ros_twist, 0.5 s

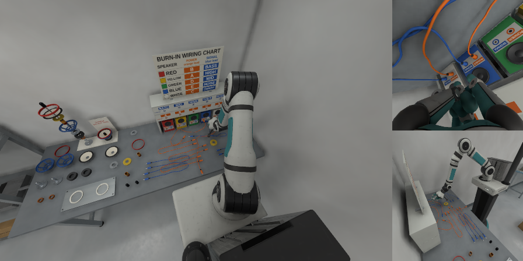R 635 -194 90, 69 -10 -72, 70 -15 69, 45, tips 0 35 65, -14 13 86, 17 23 147, -17 23 146, 15 3 80. Base. Camera 13 160 919, 57 -20 -80, -33 -94 0

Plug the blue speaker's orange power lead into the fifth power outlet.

twist: {linear: {x: -0.004, y: 0.244, z: -0.002}, angular: {x: -0.04, y: 0.05, z: -0.42}}
gripper: {position: 0.044}
thumb: {thumb_x: 0.000, thumb_y: 0.000, thumb_z: 0.000}
index: {index_x: 0.000, index_y: 0.000, index_z: 0.000}
middle: {middle_x: 0.000, middle_y: 0.000, middle_z: 0.000}
ring: {ring_x: 0.000, ring_y: 0.000, ring_z: 0.000}
little: {little_x: 0.000, little_y: 0.000, little_z: 0.000}
cmd_vel: {linear: {x: 0.000, y: 0.000}, angular: {z: 0.000}}
